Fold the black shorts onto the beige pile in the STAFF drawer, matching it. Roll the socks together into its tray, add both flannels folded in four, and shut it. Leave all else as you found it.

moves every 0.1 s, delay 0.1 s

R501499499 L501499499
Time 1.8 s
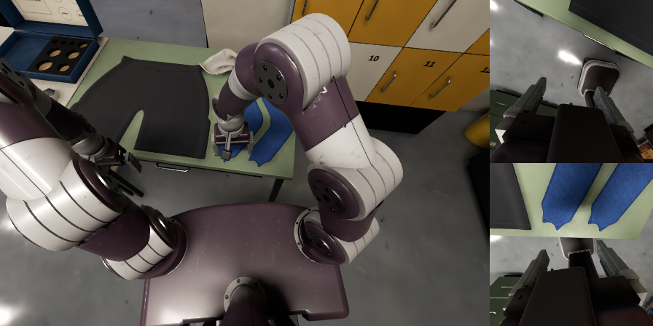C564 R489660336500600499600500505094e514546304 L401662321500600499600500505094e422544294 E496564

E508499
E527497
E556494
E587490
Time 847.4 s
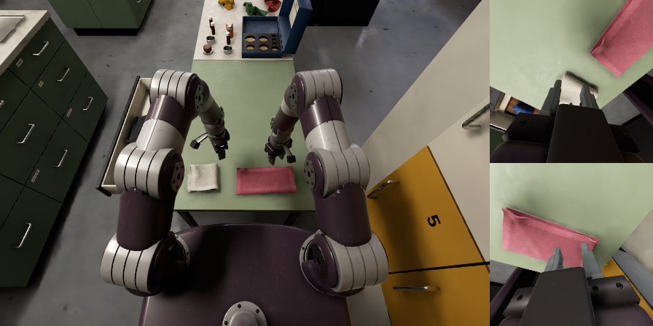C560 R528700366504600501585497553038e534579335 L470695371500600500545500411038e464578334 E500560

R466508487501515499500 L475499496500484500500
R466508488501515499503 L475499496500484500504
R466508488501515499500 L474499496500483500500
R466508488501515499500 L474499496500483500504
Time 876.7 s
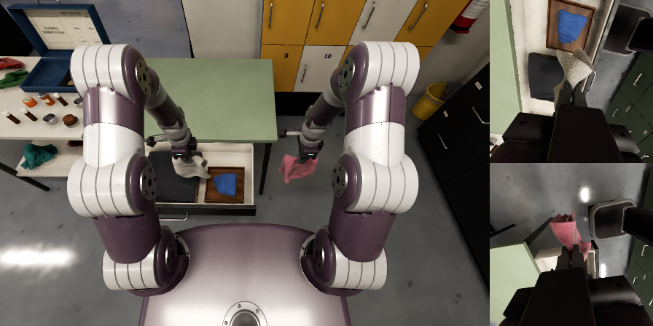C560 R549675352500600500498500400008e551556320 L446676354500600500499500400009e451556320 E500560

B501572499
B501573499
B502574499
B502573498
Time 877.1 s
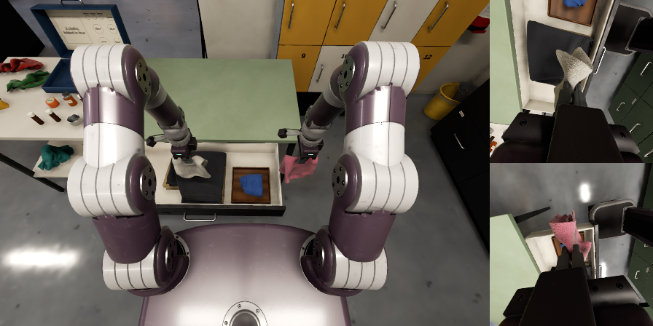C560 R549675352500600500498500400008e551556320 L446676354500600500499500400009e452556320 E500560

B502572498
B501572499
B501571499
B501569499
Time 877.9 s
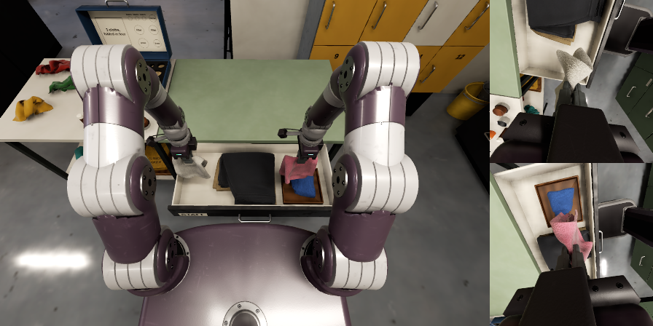C560 R549675352500600500498500400008e551556320 L447676354500600500499500400009e452556320 E500560

B501558499
B501555500
B501552500
B501548499
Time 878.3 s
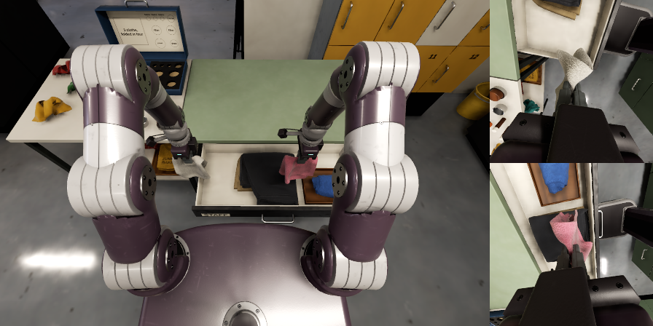C560 R549675352500600500498500400008e551556320 L447676354500600500499500400009e451556320 E500560

B501544499
B501540499
B501536499
B501532500
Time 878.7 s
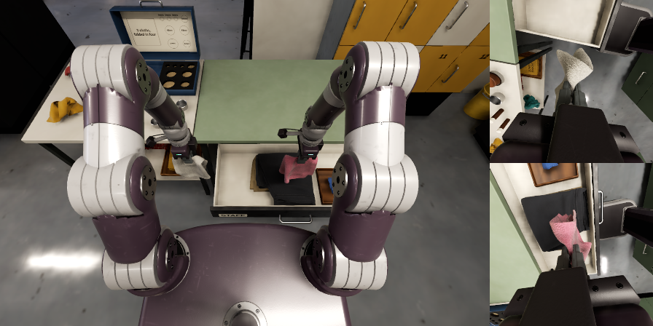C560 R549675352500600500498500400008e550556320 L447676354500600500499500400009e450556320 E500560

B501527500
B500522500
B500518500
B500513500
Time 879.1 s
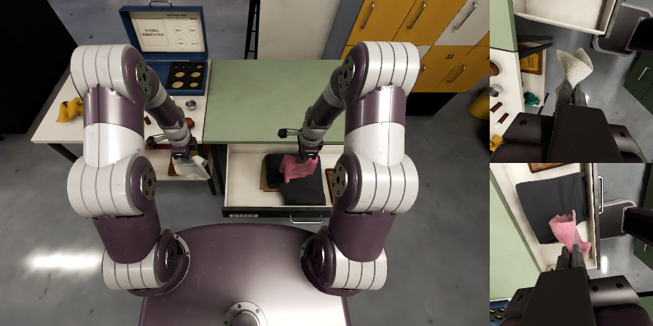C560 R549675352500600500498500400008e549556320 L447676353500600500499500400009e449556320 E500560

B500508500
hold
hold
hold
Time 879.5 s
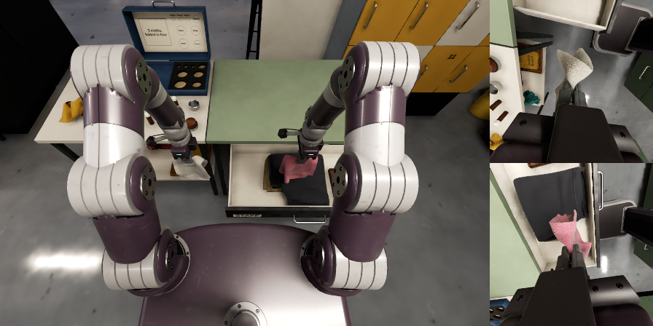C560 R549675352500600500498500400008e548556320 L447676354500600500499500400009e448556320 E500560

hold
hold
hold
hold
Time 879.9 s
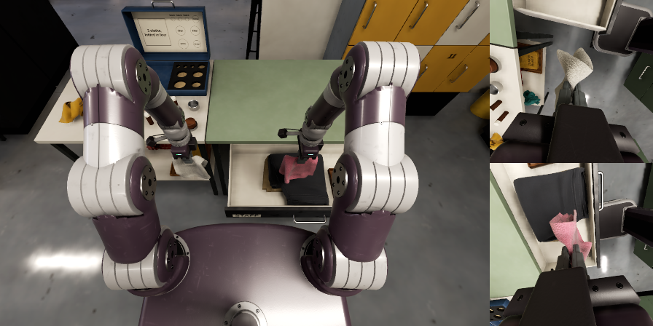C560 R549675352500600500498500400008e547556320 L446676354500600500499500400009e448556320 E500560

hold
hold
hold
hold
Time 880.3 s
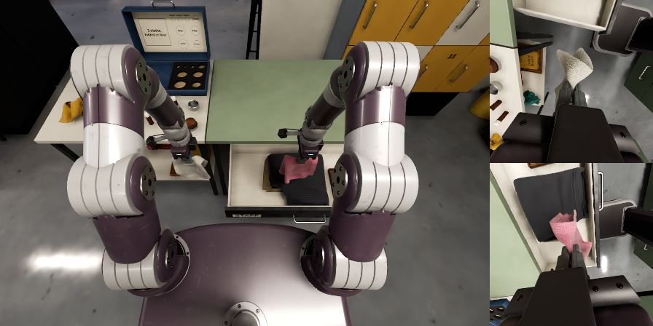C560 R549675352500600500498500400008e547556320 L446676354500600500499500400009e448556320 E500560

hold
hold
hold
hold
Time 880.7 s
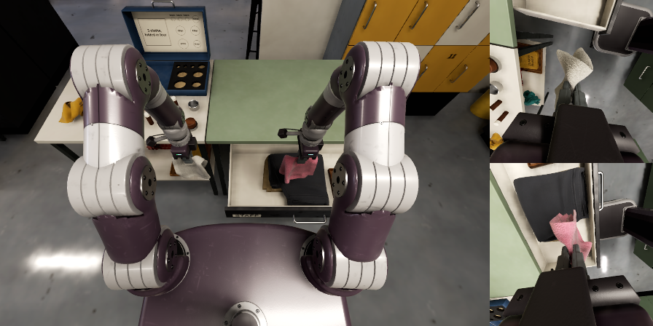C560 R549675352500600500498500400008e547556320 L446676354500600500499500400009e448556320 E500560

R500500499 L500500499
R500505499e500506501 L500505499e500506501
R500512499e500514500 L500512499e500514500
R500519499e500520500 L500519499e500520500
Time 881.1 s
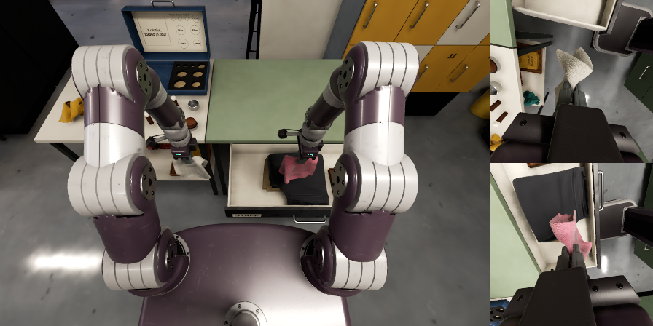C560 R549675352500600500498500400008e547555320 L446677354500600500499500400009e448556321 E500560

R500524499e500524503 L500524499e500524503
R500523499e500523503 L500523499e500523503
R500521499e500521501 L500520500e500521501
R500519499e500521500 L500519499e500521500
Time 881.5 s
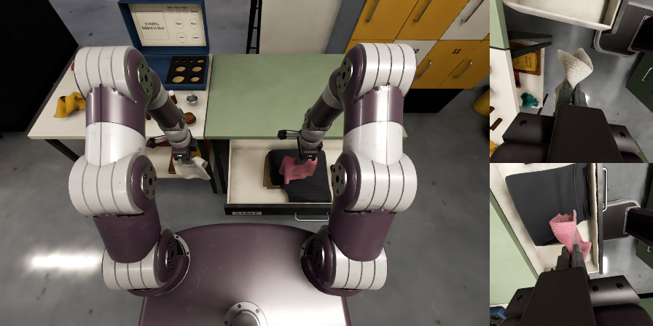C560 R549677352500600500498500400008e547556321 L446678353500600500499500400009e448556321 E500560

R500519499e500521500 L500519498e500521500
R500518499e500520500 L500519499e500520500
R500515499e500517498 L500515500e500518498
R500507499e500511497 L500507499e500511497
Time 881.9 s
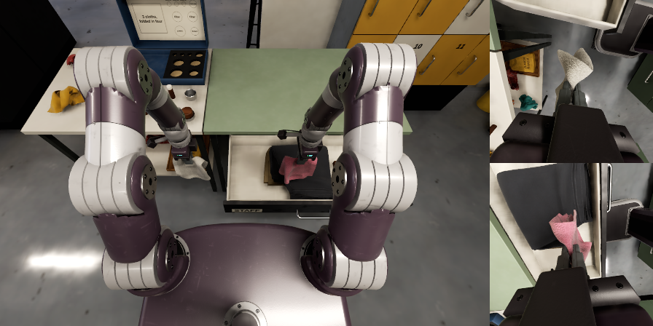C560 R549676352500600500498500400008e547556321 L446678354500600500499500400009e448556321 E500560

hold
hold
hold
hold
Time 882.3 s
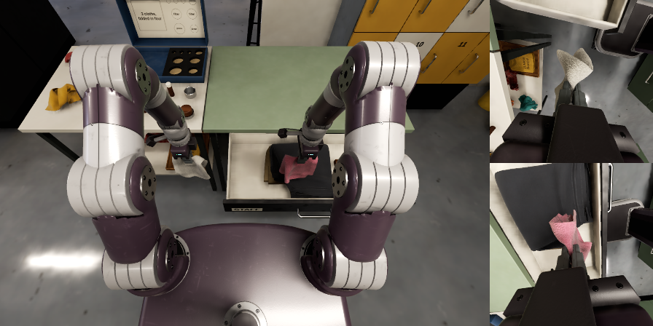C560 R549675352500600500498500400008e547556320 L446676354500600500499500400009e448556321 E500560

hold
hold
hold
hold
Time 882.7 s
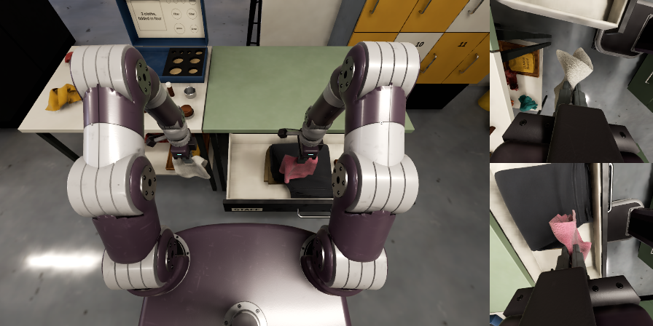C560 R549675352500600500498500400008e547556320 L446676354500600500499500400009e448556320 E500560

hold
hold
hold
hold
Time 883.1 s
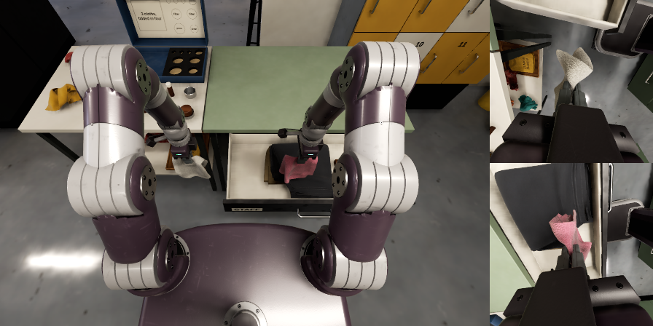C560 R549675352500600500498500400008e547556320 L446676354500600500499500400009e448556320 E500560

hold
hold
hold
hold
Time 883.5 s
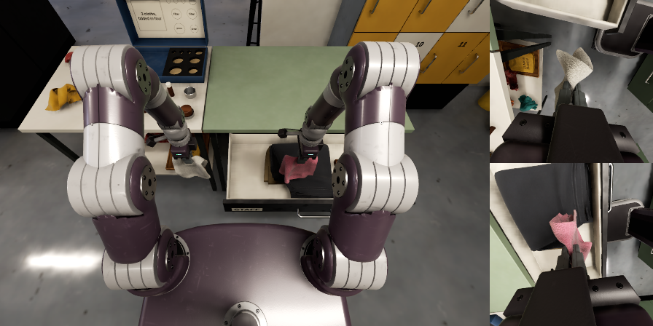C560 R549675352500600500498500400008e547556320 L446676354500600500499500400009e448556321 E500560

hold
hold
hold
hold
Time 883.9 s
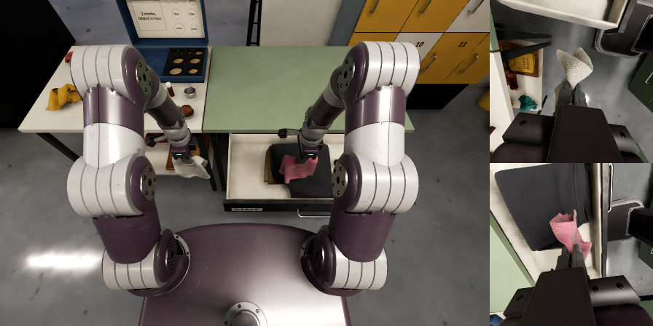C560 R549675352500600500498500400008e547556320 L446676354500600500499500400009e448556321 E500560

hold
hold
hold
hold
hold
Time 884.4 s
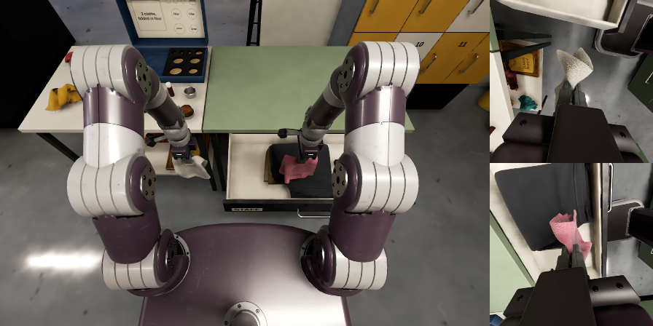C560 R549675352500600500498500400008e547556320 L446676354500600500499500400009e448556321 E500560

hold
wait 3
L515500505503501500500
L531500511506500500500
L537500513507500500500
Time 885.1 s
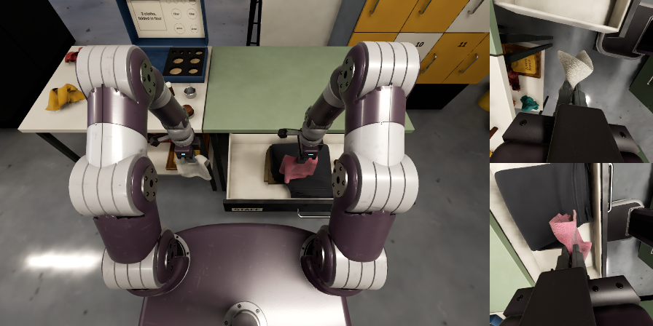C560 R549675352500600500498500400008e548556320 L451677355499600503498503400009e450557321 E500560

L537500514507501499500
L536500513507501499500
L536499513507500499500
L536499514507500499500
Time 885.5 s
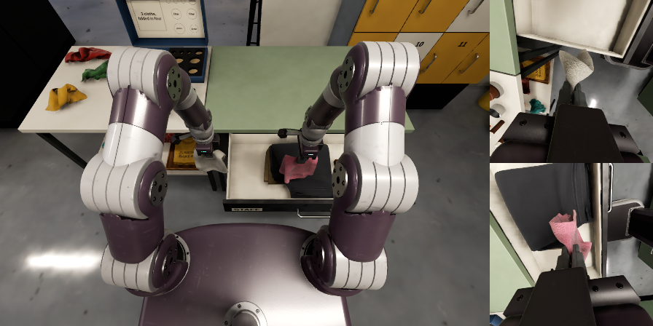C560 R549675352500600500498500400008e547556320 L467677361499599512498512401009e459558321 E500560

L535500514507500499500
L535500513507500500500
L535500513508500500500
L534503516511501500500
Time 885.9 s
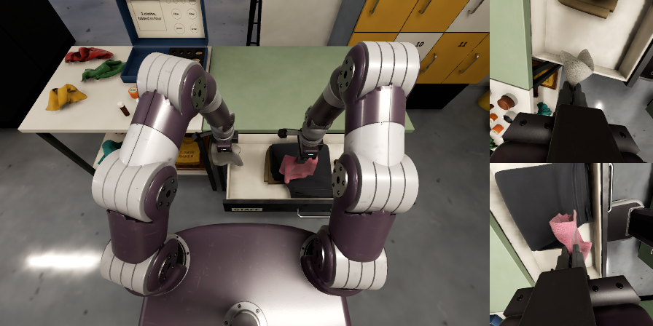C560 R549675352500600500498500400008e547556320 L483678367499598522499522402009e469561320 E500560

L533507519515501499500
L532507520517500499500
L530508519517500499500
L519516516516500499500
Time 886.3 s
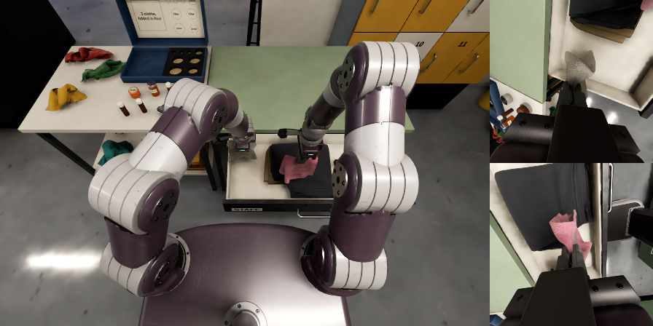C560 R549675352500600500498500400008e547556320 L497681375500591541498541409009e477570316 E500560

L506524513515500500500
L500527512515500500500
L499528511515500500500
Re501500501 L499528511515500500500e496550488
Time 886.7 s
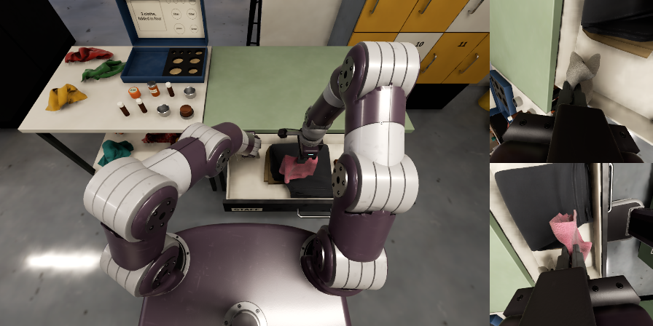C560 R549675352500600500498500400008e547556320 L501693381500581559499559419009e478590309 E500560

Re500500502 L499525510513500499500e498544493
L499515506509501499500e498526497
Le499509499
hold
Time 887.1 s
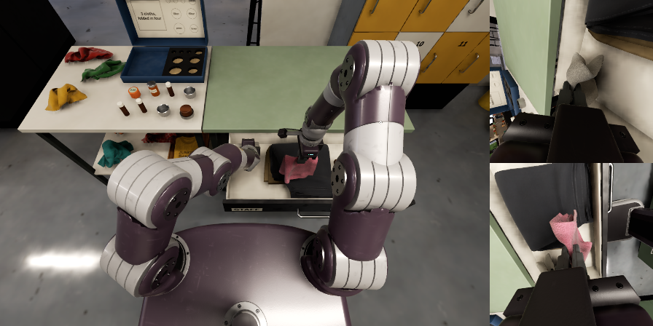C560 R549675352500600500498500400008e547555320 L501702385502571570499570429009e476607306 E500560

hold
L499499499
L499499499501499500500
hold
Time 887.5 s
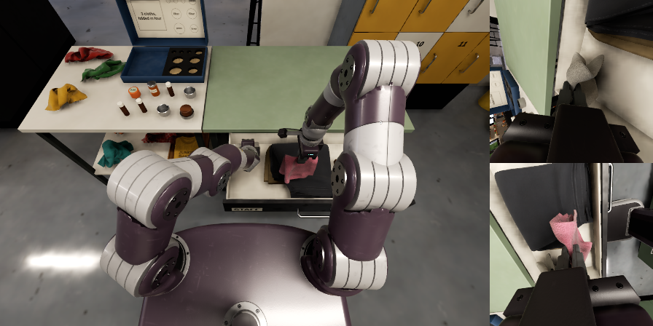C560 R549675352500600500498500400008e547555320 L501701385501571571499571429009e476607306 E500560

hold
hold
L500499500
hold
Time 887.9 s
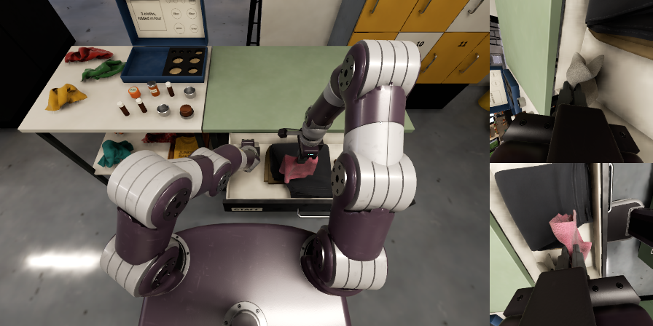C560 R549675352500600500498500400008e547555320 L501701385501571571499571429009e477607306 E500560

hold
L499499499
hold
hold
